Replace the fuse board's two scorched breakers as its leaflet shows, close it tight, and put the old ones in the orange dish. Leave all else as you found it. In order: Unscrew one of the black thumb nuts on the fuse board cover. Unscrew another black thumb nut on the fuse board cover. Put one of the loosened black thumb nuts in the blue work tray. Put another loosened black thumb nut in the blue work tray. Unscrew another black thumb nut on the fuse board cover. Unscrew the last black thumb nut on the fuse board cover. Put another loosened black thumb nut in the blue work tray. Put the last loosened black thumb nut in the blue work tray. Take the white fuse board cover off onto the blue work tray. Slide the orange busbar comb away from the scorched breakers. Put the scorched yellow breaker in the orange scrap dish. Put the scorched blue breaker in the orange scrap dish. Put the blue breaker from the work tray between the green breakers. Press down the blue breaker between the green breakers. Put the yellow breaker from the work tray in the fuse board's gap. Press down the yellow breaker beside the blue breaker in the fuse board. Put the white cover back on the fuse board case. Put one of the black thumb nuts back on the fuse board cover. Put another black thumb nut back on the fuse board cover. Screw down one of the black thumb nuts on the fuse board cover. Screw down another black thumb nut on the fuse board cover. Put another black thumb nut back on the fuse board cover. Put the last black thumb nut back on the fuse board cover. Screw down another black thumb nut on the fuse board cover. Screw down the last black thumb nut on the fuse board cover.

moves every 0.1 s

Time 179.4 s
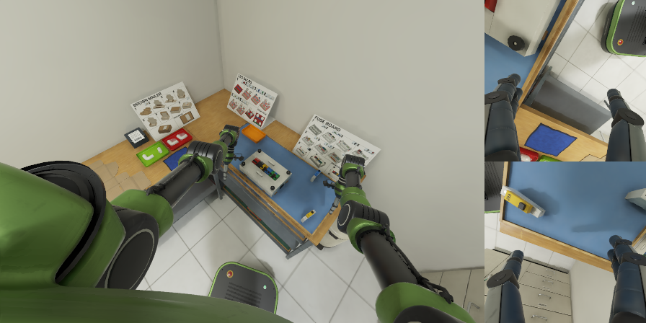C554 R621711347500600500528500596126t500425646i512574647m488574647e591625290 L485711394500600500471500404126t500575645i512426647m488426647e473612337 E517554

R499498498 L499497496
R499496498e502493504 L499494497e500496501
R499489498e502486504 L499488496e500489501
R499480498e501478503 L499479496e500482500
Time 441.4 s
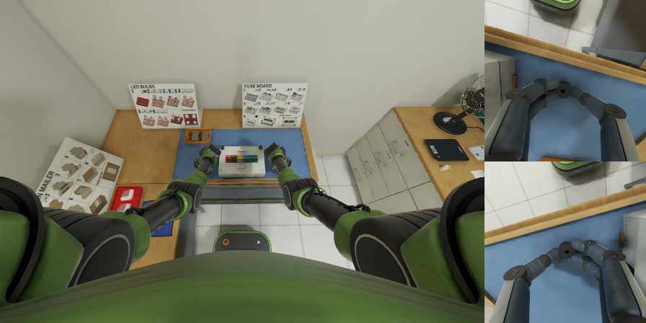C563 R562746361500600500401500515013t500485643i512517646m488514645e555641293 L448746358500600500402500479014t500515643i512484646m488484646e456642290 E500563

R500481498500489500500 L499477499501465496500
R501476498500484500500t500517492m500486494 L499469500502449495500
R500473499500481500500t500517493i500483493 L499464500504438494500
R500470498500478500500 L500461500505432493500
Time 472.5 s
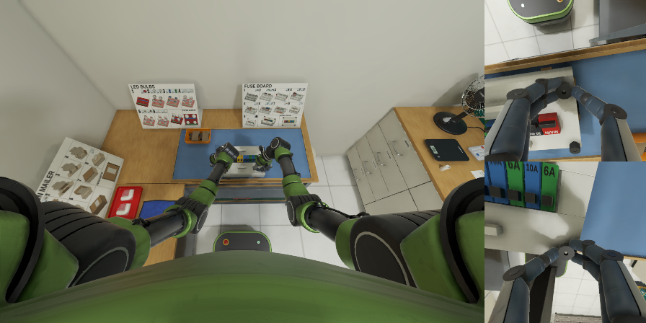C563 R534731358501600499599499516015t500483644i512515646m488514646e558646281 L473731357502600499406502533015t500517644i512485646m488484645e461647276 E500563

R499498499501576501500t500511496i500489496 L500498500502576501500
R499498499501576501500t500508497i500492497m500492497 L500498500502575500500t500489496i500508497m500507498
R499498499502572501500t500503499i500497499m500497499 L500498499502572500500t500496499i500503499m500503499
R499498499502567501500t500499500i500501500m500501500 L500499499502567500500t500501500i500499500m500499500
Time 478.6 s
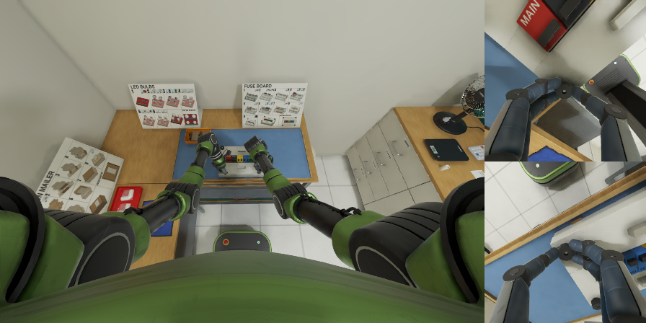C563 R534732358499600501411498545014t500483644i512514646m488515645e546642290 L473732357500600502557501418014t500517644i512485646m488485645e455641291 E500563

R499497499499577499500 L498497499499576501500
R499497499499577500500t500518492m500487495 L498497499499576501500
R499497499498577500500 L498497500499577501500
R499497499499577501500 L498497500499577501500
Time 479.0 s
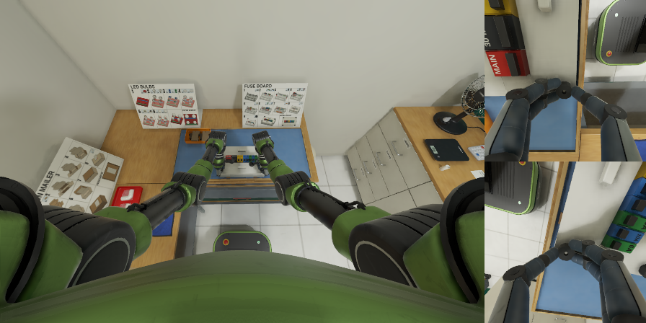C563 R534732358500600502471498596014t500483644i512514645m488515645e548637298 L473732357501600502480502402014t500517644i512485646m488485645e461638296 E500563

R500497499499577501500 L498497500499577501500
R500497499499577501500i500487495 L498497500500577502500
R500497499499577501500 L498497501500577502500
R500497499499577501500 L499497501500577502500t500483493
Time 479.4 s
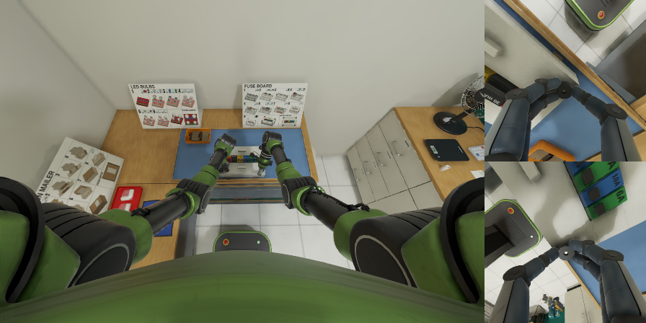C563 R534732358501600501550498587014t500483644i512514646m488515646e554641293 L473732357502600500415502448014t500516644i512485646m488485645e464641289 E500563

R500497500500577502500 L499497501500576502500t500484494i500513495m500511496
R500497500500578502500 L499497501501576502500t500483493i500514495m500512496
R500497499500578502500 L499497500501576501500
R500497499500578502500 L500497500501576501500t500484493
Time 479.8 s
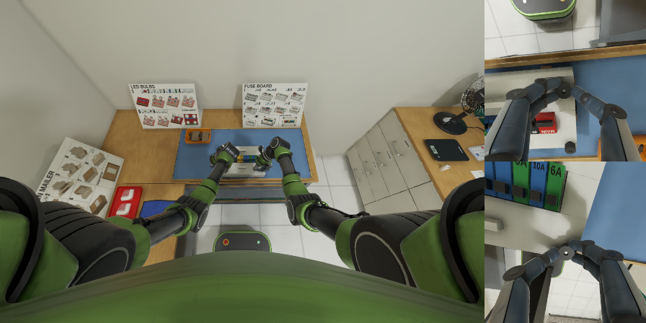C563 R534732358501600500597498523014t500483644i512514646m488515646e558647280 L473731357501600499404501526014t500516644i512484646m488485646e461648276 E500563

R500497499500577502500t500517493m500487495 L500497500501576501500t500485494i500513495m500511496
R500498499501576501500t500511496i500491497m500492497 L500498500502575501500t500490496i500509497m500507497
R500498499501572501500t500503499i500498499m500498499 L500498500502571500500t500498499i500502499m500502499
R500498499502567501500t500499500i500501500m500501500 L501498499502566500500t500501500i500499500m500499500
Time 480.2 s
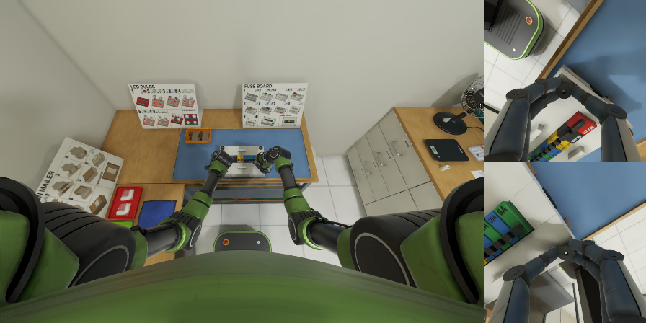C563 R534732358502600499584498446016t500482644i512514646m488515646e559651267 L473731357501600498452502588016t500517644i512484646m488484646e456651263 E500563

R499498500502551501500t500498500i500502500m500503500 L500498500502550500500t500502500i500497500m500498500
R499498500502531501500t500498500i500504500m500504500 L500499500502531500500t500502500i500496500m500496500
R499499500502515501500t500497500i500504500m500504500 Lt500504500i500494500m500494500
Ri500504500m500503500 Lt500505500m500494500
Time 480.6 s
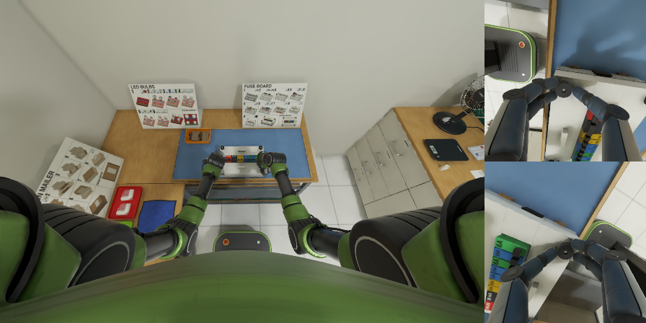C563 R534731359500600499553499415023t500479645i512518646m488519646e558652262 L473731358500600500493500600023t500521644i512480646m488480646e454652260 E500563

Rt500499500i500505500m500503500 Lt500504501
Rt500499500m500503500 Li500498500
Rt500498501i500503501m500503501
hold
L500499499
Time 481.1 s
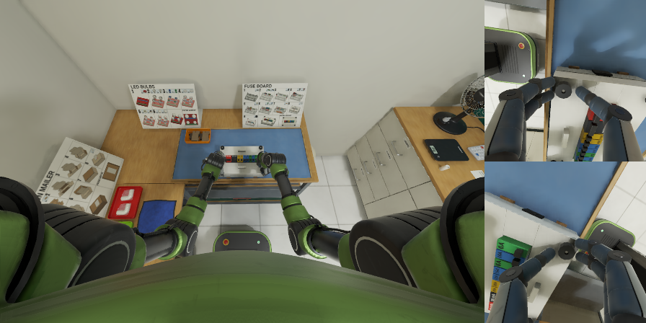C563 R534731359500600500552500414030t500476645i512523647m488523646e559652261 L473731358500600500495500600031t500525645i512476647m488476646e454652259 E500563

R500499499500495500500i500501500 L500499499500494500500
R500499499500478500500 L500499499500478500500
R499499499500461500500 L499499499500461500500
R499498499500445500500 L499498499500445500500
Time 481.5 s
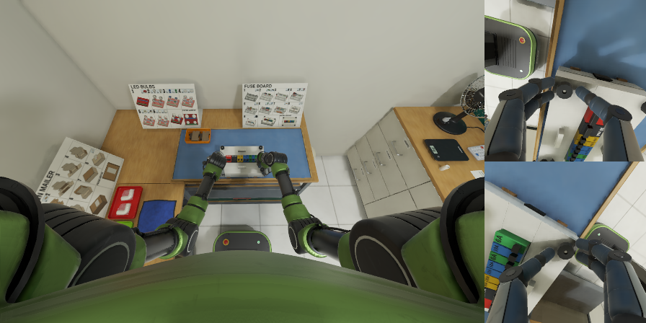C563 R534731358501600500565499424031t500475646i512524647m488524647e559652263 L473731358500600499478501597031t500525645i512476647m488476646e455652261 E500563

R499498499500434500500 L499498500501435501500
R499498500500428501500 L499498501501428501500
R499498500500425501500 L499498501501425502500
R499498500499424502500 L499498501501424501500
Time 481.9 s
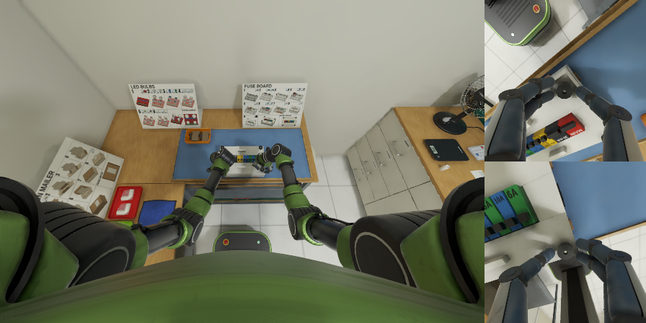C563 R534731358502600500599498486031t500475646i512524647m488524647e558649274 L473731357501600500419501559031t500525645i512476647m488476646e459650269 E500563

R498498499499424502500 L499498500500424502500
R499498498499424501500 L499498499500424501500
R499498497499424501500 L499498498499424501500
R500498497499424500500 L499498497499423501500
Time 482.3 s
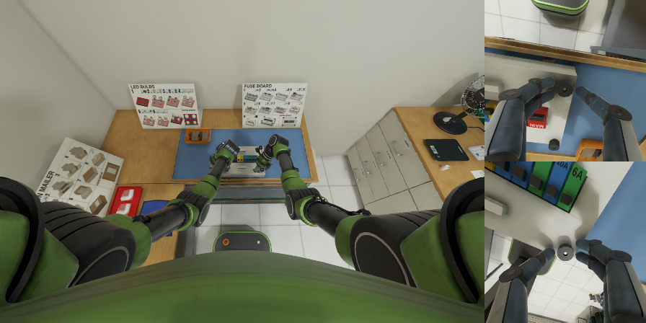C563 R534731358500600502578499563031t500475646i512524647m488524647e556644288 L473731357501600502402501481031t500525645i512476647m488476646e463644283 E500563

R500498497498424499500 L499497497498423500500
R500498497498424499500 L500497497498424500500
R500498497498423499500 L500498497498424499500
R500498497499423499500 L500498497499424499500
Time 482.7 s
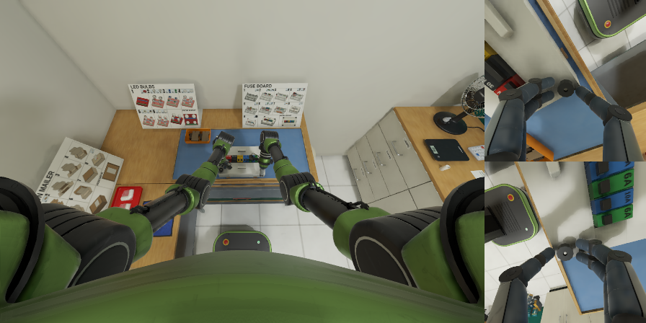C563 R534731358499600501508499600031t500475646i512524647m488524647e551637298 L473731357500600502446501416031t500525645i512476647m488476646e463638295 E500563

R501498498499423499500 L500498497499424499500
R501498498500424498500 L500498497499424499500
R501498498500424498500 L501498497499424499500
R501498498500424498500 L501499497499423499500
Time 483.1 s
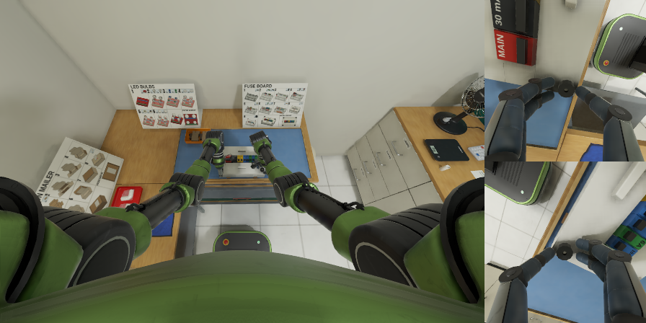C563 R534731358499600501433499574031t500475646i512524647m488524647e546638295 L473731357499600501524502403031t500525645i512476647m488476646e458639295 E500563

R501498498500423498500 L501498498500423498500
R501499499500423499500 L501499498500423498500
R501499499501423499500 L501499499500424498500
R501499499501424499500 L501499499500424498500
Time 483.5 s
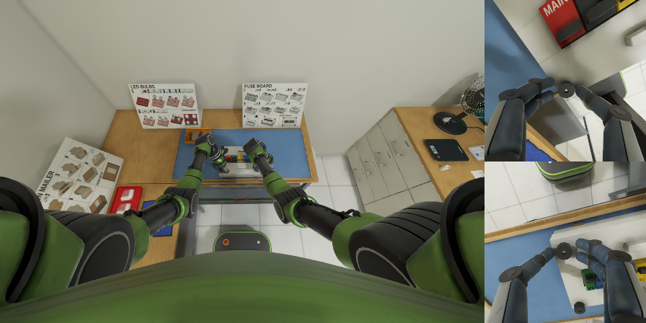C563 R534731358499600499400499502031t500475646i512524647m488524647e547645283 L473731357499600500588501452031t500525645i512476647m488476646e453645284 E500563

R501499499502424499500 L502498499501424499500
R501499500502424499500 L501498499501423499500
R501499500502423500500t500502500i500498500m500498500 L501498500501423499500t500498500i500502500m500501500
R501499500502426500500t500505500i500495500m500495500 L501499500502426499500t500495500i500505500m500504500
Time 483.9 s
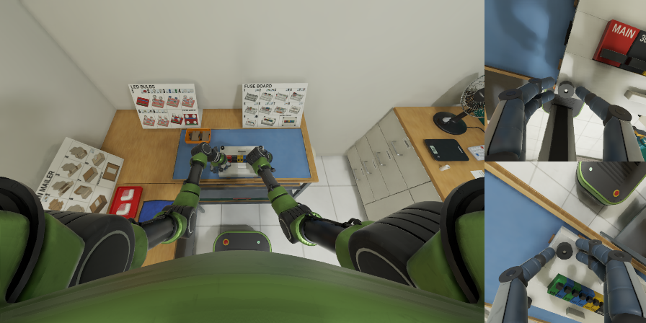C563 R534731358500600498430498428031t500476646i512524647m488523647e553650270 L473731357499600498595502531031t500524645i512476647m488476646e452650270 E500563

R500499501502430500500t500505500i500495500m500495500 L501500501502430500500
R500499502503441501500t500505500i500494500m500495500 L502500501503441500500t500495500i500505500m500504500
R500499502503460501500t500501500i500498500m500498500 L502499502503460500500t500501500i500505500m500504501
Rt500509497i500495498m500495498 Lt500501500m500504501
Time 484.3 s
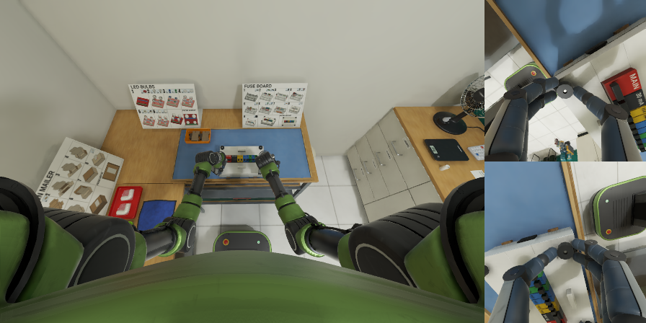C563 R534731359500600499490499401021t500480646i512518647m488518647e556652262 L473731358500600499556501583022t500520646i512482647m488481646e452652261 E500563

Rt500520491i500485494m500485494 Lt500499500i500501500m500501500
Rt500527486i500479491m500479491 L500499500t500491497i500505498m500504498
Rt500526487i500479492 Lt500480493i500513495m500512495
Ri500479491m500480492 Lt500473487i500521491m500520492
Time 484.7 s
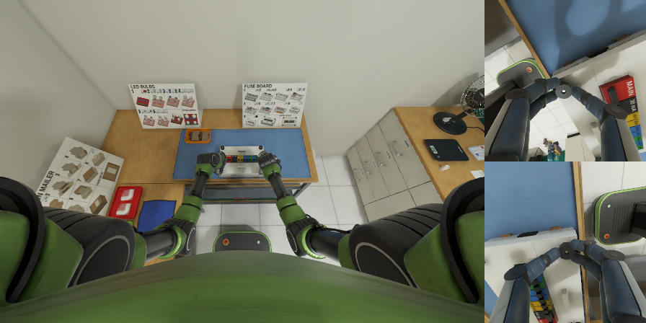C563 R534732359500600500497500400014t500484644i512516646m488515645e557652261 L473731358500600500550500587016t500517644i512484646m488483646e453652260 E500563

R500498499500507500500m500481492 L500499499500507500500i500520491m500520491
R500498498500524500500t500524488i500480491 L499498498500524500500t500477488i500520491
R500497498500543500500t500523488m500482492 L499498497500543500500t500479490i500520492m500519493
R500497498500558500500 L499497497500559500500i500519492m500518493
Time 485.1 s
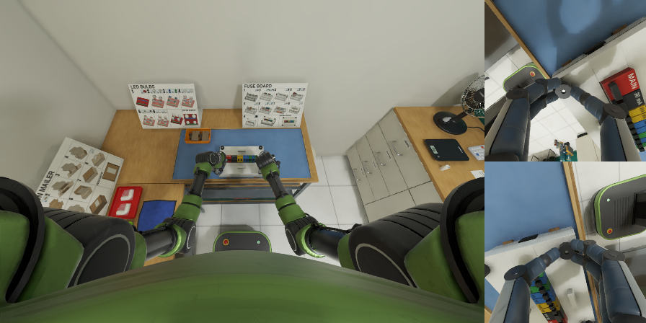C563 R534732358500600499478499402014t500484644i512516646m488514645e556651262 L473731358499600500565501576014t500516644i512485646m488484646e452651261 E500563

R500497498501568499500t500523489i500481492m500483493 L499497498500569499500i500518493m500517494
R500497498501574499500 L499497498500574498500i500517493m500516494
R500497498501576498500 L499497498500576498500
R500497498500577498500 L499497498500577498500t500480491i500516494m500515494
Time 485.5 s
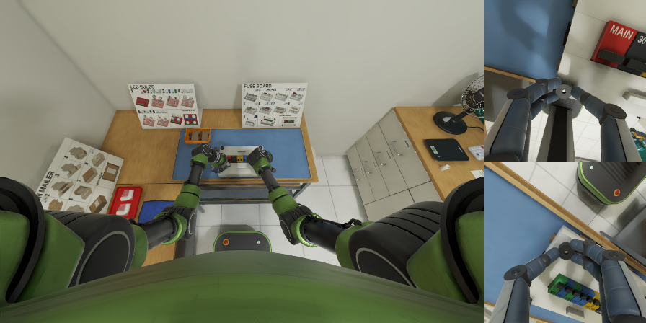C563 R534732358498600500418498443014t500484644i512515646m488514645e551649271 L473731357498600500599502512014t500516644i512486646m488484646e452649272 E500563

R500497498500577498500 L499497498499577498500i500515494m500514494
R499497497499578498500 L498497499499577499500t500481492
R499497497499578499500 L498497499499577499500m500513495
R499496498499577499500 L498497499499577500500t500482492i500514494
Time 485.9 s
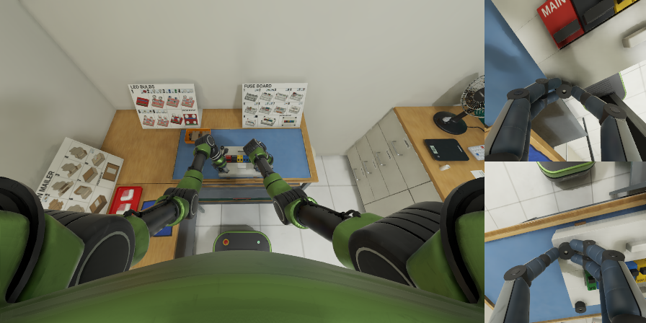C563 R534732358499600501402499521014t500484644i512515645m488514645e546643286 L473732357499600502577502436014t500517645i512486646m488485646e453644287 E500563

R498496498499577499500t500523489i500483493 L498497499498577500500m500512495
R498496498498577500500 L498497499498577500500
R498496498498577500500 L498496500498577501500
R498496499498577501500 L498496500499577501500
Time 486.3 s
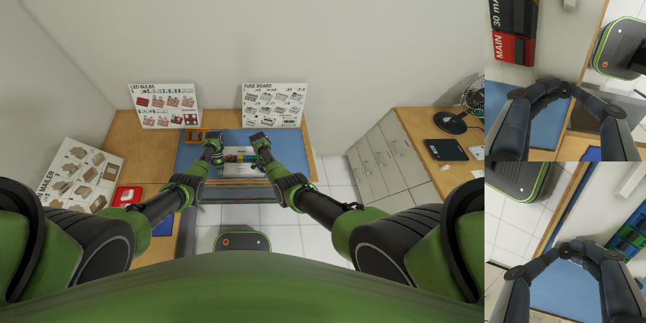C563 R534732358500600501449499586014t500484644i512515646m488514645e546638297 L473732357501600501505501400014t500517645i512486646m488485646e459638296 E500563

R497496499499577501500 L498496500499577501500
R497496499499577501500 L498496500499577501500
R497496500499577501500t500522490m500484493 L498496501500577501500
R498496500499577501500 L498496501500577501500
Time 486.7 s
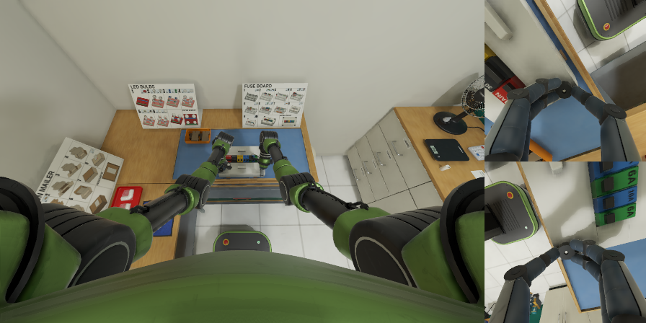C563 R534732357501600501527499596014t500484644i512515646m488514646e552639296 L473731357502600500431501428014t500517645i512486646m488485646e463639293 E500563

R498496500500578501500 L498497501500577502500
R498497500500578502500 L498497501501578502500
R497498500500577502500 L498498501501577502500
R498497499500571502500 L499497500501572501500
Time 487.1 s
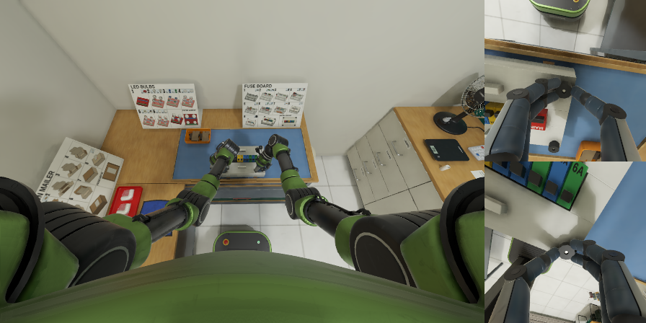C563 R534731358501600500589499545014t500484644i512515646m488514646e557645285 L473731357501600500400501502014t500516644i512485646m488484646e462646280 E500563

R499497499500565502500 L499497500501565501500
R499497499501560501500t500520490i500483493 L500497500501560501500t500481491i500516493m500514494
R499497499501557501500t500520491 L500498500501557501500
R500497499501556500500 L500498499501556500500
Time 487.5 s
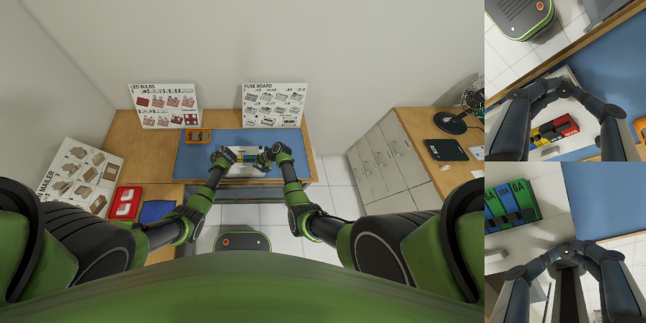C563 R534731358501600499598499479014t500484644i512515646m488514646e559649272 L473731357500600499424501565014t500516644i512484646m488484646e458650268 E500563

R500497499501556501500m500485493 L500498499501556500500
R500498499501556501500i500484493 L500498499502556500500t500480491i500519492m500515494
R500498500501554501500 L500498499502554500500
R499498500502541500500 L500498500502541500500
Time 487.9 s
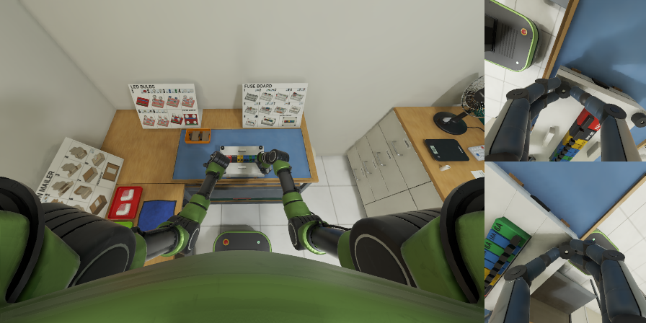C563 R534732358500600499569499428014t500484644i512515646m488514645e559651263 L473731357500600499473501596014t500516644i512485646m488485646e455652261 E500563

R499498500502525500500 L500498500502525500500
R499498499t500521490i500483493m500483493
Rm500481492
hold
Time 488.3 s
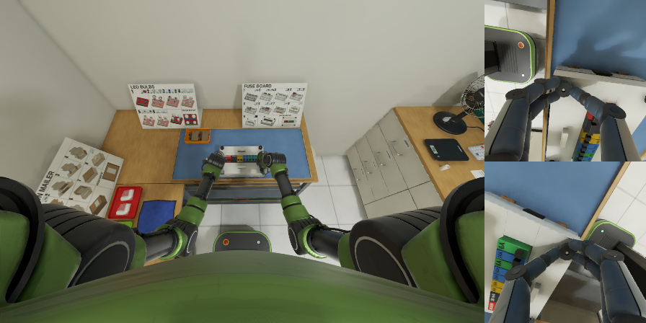C563 R533731359500600501552501415013t500485644i512514646m488516646e558652262 L473731358500600500494500600013t500515644i512483647m488486646e453652259 E500563

Lt500482492m500512495
Rt500516493i500488495m500484494 Lt500485494i500516494m500510496
Rt500506498i500495498m500494498 Lt500494498i500506498m500504499
Rt500499500i500501500m500501500 Lt500501500i500499500m500499500
Rt500498500i500502500m500502500 Lt500502500i500498500m500498500
Rt500497500i500503500m500502500 Lt500503500i500498500m500497500
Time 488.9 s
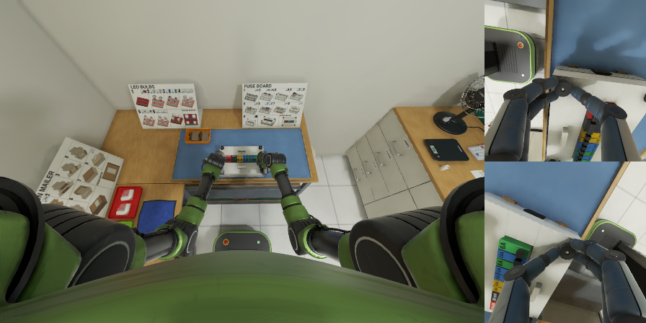C563 R533731359500600501552501414019t500483644i512517646m488519646e558652261 L473731358500600501494499600018t500517644i512480647m488483646e453652259 E500563

Rt500496500i500503500m500503500 Lt500504500i500497500m500497500
Rt500493501i500508500m500507500 Lt500508501i500493500m500492500
Rt500493501i500508500m500506500 Lt500507501m500491500
Lt500506501i500496500m500493500
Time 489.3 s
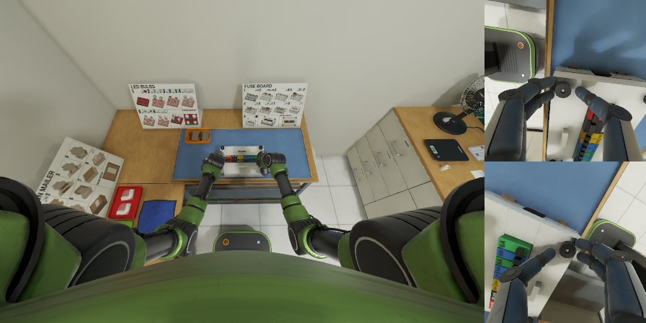C563 R533731359500600501552501415033t500476645i512525647m488525646e559652262 L473731358500600501494499600033t500525645i512474647m488475647e454652259 E500563

Rt500497500i500502500 Lm500498500
R501498499t500498500 L500498499
R501489498 L500489498
R501477498t500496500i500503500m500503500 L499477498t500504500i500497499m500497500
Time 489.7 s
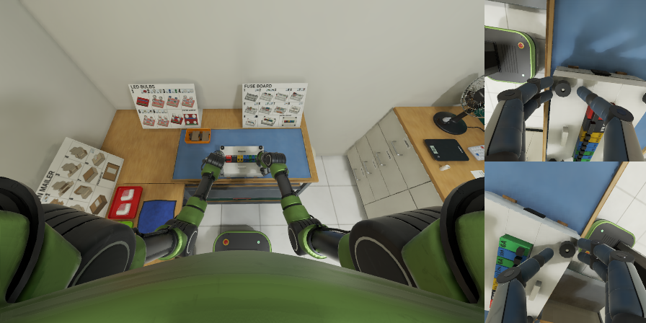C563 R534730359500600501552500415036t500473645i512526647m488526646e558652261 L473730358500600501494499600036t500527645i512474647m488474647e454652259 E500563

R504465496t500488500i500511500m500512500 L496465495500499500500t500512500i500489499m500489500
R508458493t500480500i500519500m500520500 L492458492500496500500t500520500i500481500m500481500
R517456487t500482500i500518500m500518500 L484455487500493500500t500518500i500482500m500482500
R524456482 L477456481499489500500i500488500
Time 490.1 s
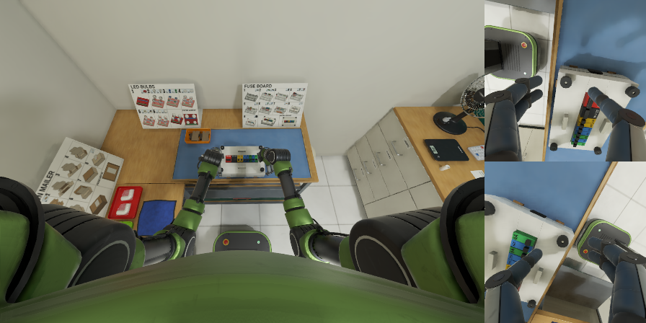C563 R537717357500600501552501415074t500454645i512544647m488545647e560652257 L470717356500600501490499599073t500546646i512456647m488456647e453652255 E500563

R530457478499500500500 L472457477499487500500
R532458477 L470459475499486500500
R530462479 L471462477500486500500
R527468481m500501500 L474468480500488500500
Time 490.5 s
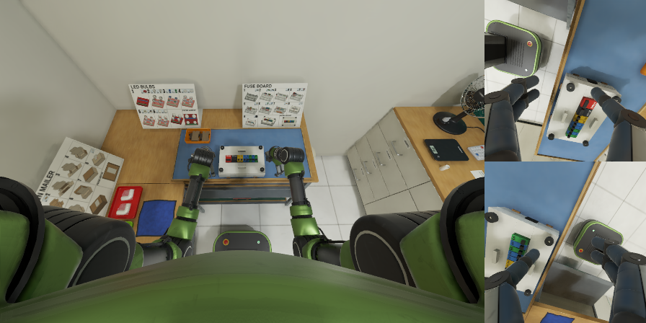C563 R546705351500600500552501415079t500451645i512547647m488547647e561653250 L461705349501600501475500597079t500549645i512453647m488453647e451653247 E500563

R519477487 L482478485500491500500
L490487491
hold
hold
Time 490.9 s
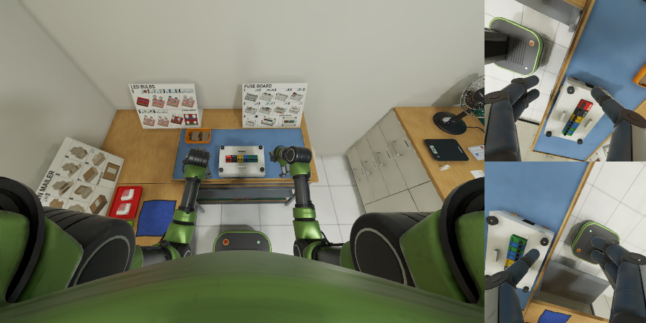C563 R550701348500600500552500415079t500451645i512547647m488548647e561653247 L458701346501600501470500595079t500549645i512453647m488453647e450653244 E500563

hold
hold
hold
hold
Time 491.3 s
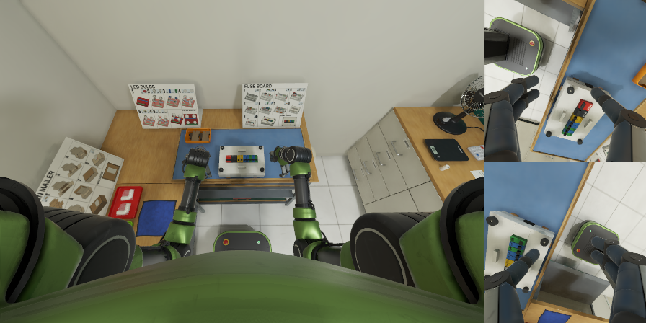C563 R550701348500600500552500415079t500451645i512547647m488548647e561653247 L458701346500600500470500595079t500549645i512453647m488453647e450653244 E500563

hold
hold
hold
hold
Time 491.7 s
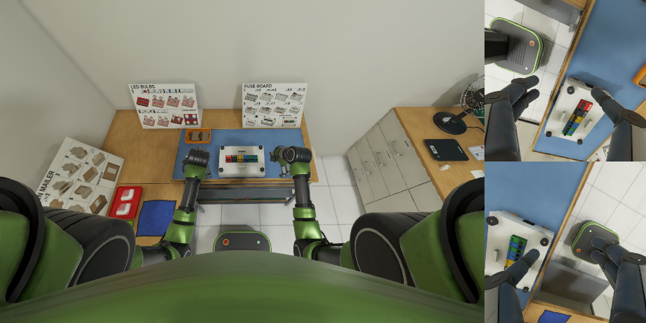C563 R550701348500600500552500415079t500451645i512547647m488548647e561653247 L458701346500600500470500595079t500549645i512453647m488453647e450653244 E500563

done
